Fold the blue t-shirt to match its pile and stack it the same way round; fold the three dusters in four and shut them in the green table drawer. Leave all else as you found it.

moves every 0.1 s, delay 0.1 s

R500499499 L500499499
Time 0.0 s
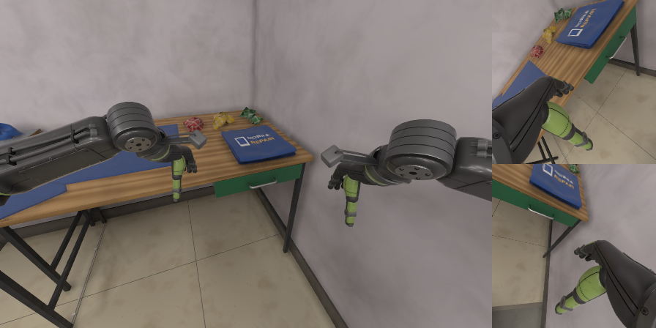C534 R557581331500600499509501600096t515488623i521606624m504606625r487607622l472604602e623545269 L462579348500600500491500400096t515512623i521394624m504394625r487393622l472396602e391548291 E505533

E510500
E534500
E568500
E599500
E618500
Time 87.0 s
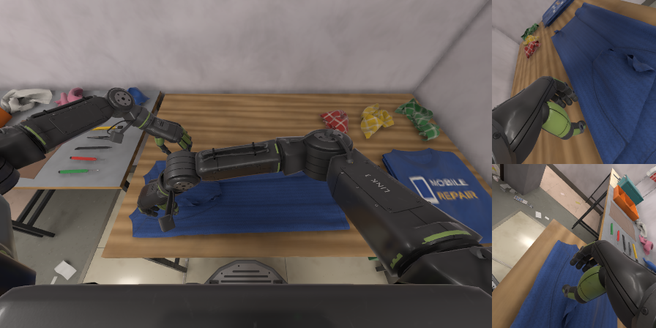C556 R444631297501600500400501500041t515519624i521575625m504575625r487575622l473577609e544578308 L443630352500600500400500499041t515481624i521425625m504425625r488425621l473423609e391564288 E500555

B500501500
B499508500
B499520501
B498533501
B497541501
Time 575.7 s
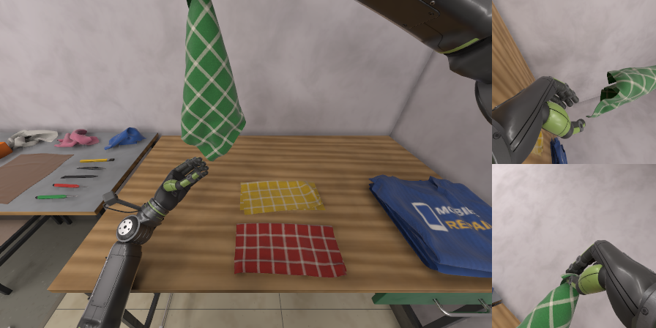C537 R478488357459558571471418550000t513538624i521550626m505550625r488547622l473549609e574510290 L471577348584446503504500400034t515478624i521429626m504429625r487428622l472426609e426631249 E500536

L518488499500501499500
L516486499500502499500
L514485499500502499500e500495516
L511487498500501499500e499495514
L507491498500501499500e501496512
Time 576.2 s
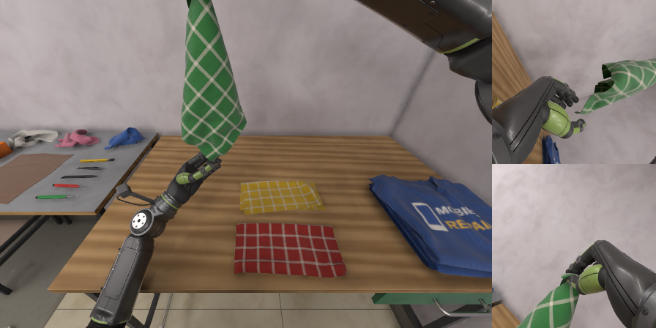C537 R478488357459558571471418550000t513538624i521550626m505550625r488547622l473549609e574510290 L480570348583444501501500400034t515478624i521429626m504429625r487428622l472426609e428630253 E500536

L504495499
hold
hold
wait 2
L500499498t500495500i500506500m500505500r500505500l500505500
L499497498
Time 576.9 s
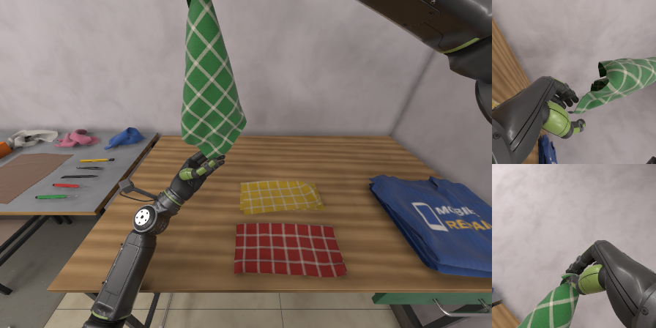C537 R478488357459558571471418550000t513538624i521550626m505550625r488547622l473549609e574510290 L482568348582443500500500400034t515478624i521429626m504429625r487428622l472426609e427629255 E500536

L499495498t500495500i500506500m500505500r500505500l500505500
L499495499t500496500i500506500m500505500r500505500l500505500
L500497499t500496500i500506500m500505500r500505500l500505500
Lt500496500i500506500m500505500r500506500l500505500
Lt500496500i500507500m500505500r500506500l500505500
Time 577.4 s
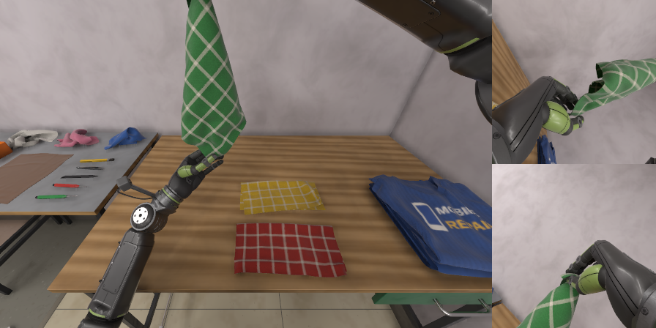C537 R478488357459558571471418550000t513538624i521550626m505550625r488547622l473549609e574510290 L481566348582443500500500400017t515470624i521439626m504438625r487437622l472435609e425628256 E500536

Lt500496500i500507500m500505500r500506500l500505500
Lt500496500i500507499m500505500r500506500l500505500
Lt500496500i500505499m500505500r500506500l500505500
Lt500495500i500504500m500505500r500506500l500505500
Lt500495500i500504499m500505500r500506500l500505500
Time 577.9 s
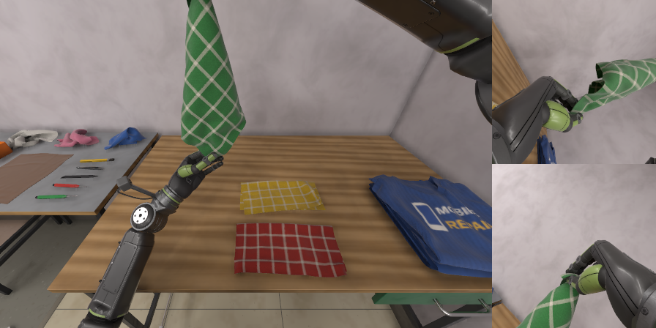C537 R478488357459558571471418550000t513538624i521550626m505550625r488547622l473549609e574510290 L481566348582443500500500400002t515464624i521449625m504445626r487446622l472443609e425628256 E500536

Lt500495500i500504499m500505500r500506500l501505500
Lt500494500m500506500l501505500
Lt500492500l500505500
Lt501489497i499505498m500503498l500503500
Lt503473488i498515494m501508495
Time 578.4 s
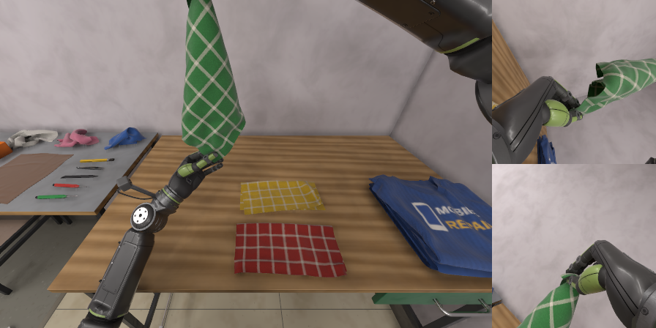C537 R478488357459558571471418550000t513538624i521550626m505550625r488547622l473549609e574510290 L481566348582443500500500400000t515462626i522449626m504451627r487453622l472450609e425628256 E500536

Lt505460477i497523489m501513492
Lt507456474i495524487m501514492
Lt506459475i494522488
Lt507460476
hold
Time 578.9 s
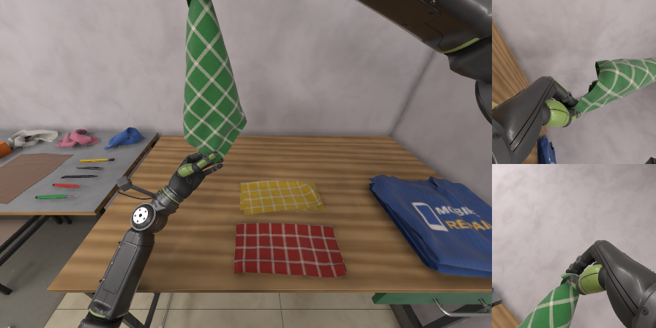C537 R478488357459558571471418550000t513538624i521550626m505550625r488547622l473549609e574510290 L481566348582443500500500400000t513457624i522451625m505450626r487453622l472451609e425628256 E500536

hold
hold
hold
hold
hold
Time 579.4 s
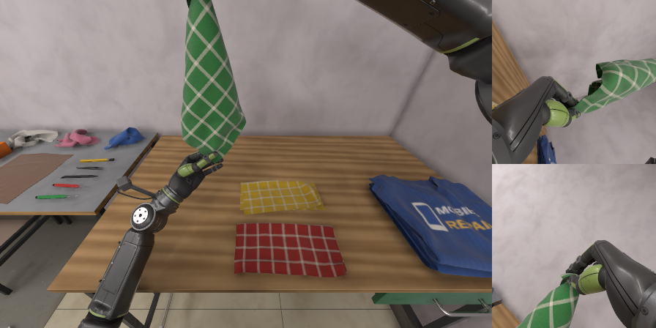C537 R478488357459558571471418550000t513538624i521550626m505550625r488547622l473549609e574510290 L481566348582443500500500400000t513457624i522451625m505449626r487453622l472451609e425628256 E500536

hold
hold
hold
hold
hold
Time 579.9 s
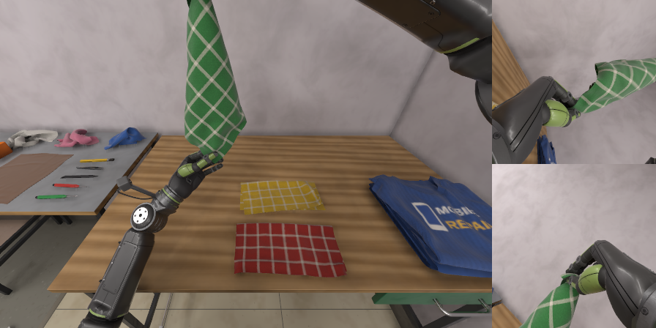C537 R478488357459558571471418550000t513538624i521550626m505550625r488547622l473549609e574510290 L481566348582443500500500400000t513457624i522451625m505449626r487453622l472451609e425628256 E500536

hold
hold
hold
hold
hold
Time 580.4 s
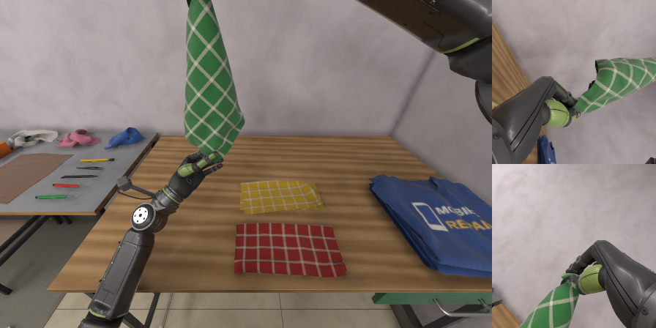C537 R478488357459558571471418550000t513538624i521550626m505550625r488547622l473549609e574510290 L481566348582443500500500400000t513457624i522451625m505449626r487453622l472451609e425628256 E500536

hold
hold
hold
hold
hold
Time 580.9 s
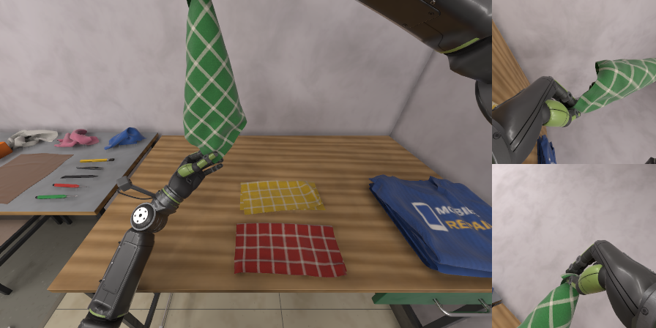C537 R478488357459558571471418550000t513538624i521550626m505550625r488547622l473549609e574510290 L481566348582443500500500400000t513457624i522451625m505449626r487453622l472451609e425628256 E500536

hold
hold
hold
hold
hold
